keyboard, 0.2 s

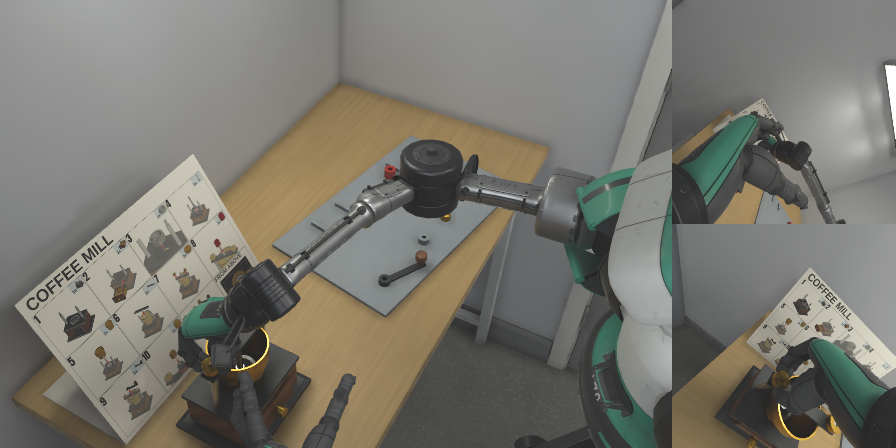R -184 906 655, 0 100 -1, -92 1 39, 20, tips 13 29 124, 24 64 125, 6 63 124, -10 41 58, -21 40 52. L -44 700 480, 6 -17 98, 99 -12 -8, 96, tips 15 12 123, 21 -106 124, 4 -106 125, -13 -107 122, -28 -104 102. Base. Camera 1096, 0 69 73, 100 0 0

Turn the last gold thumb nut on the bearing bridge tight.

R> w1 e24 x15 thumb 0 -1 0 index 0 1 0 middle 0 1 1 ring -1 1 0
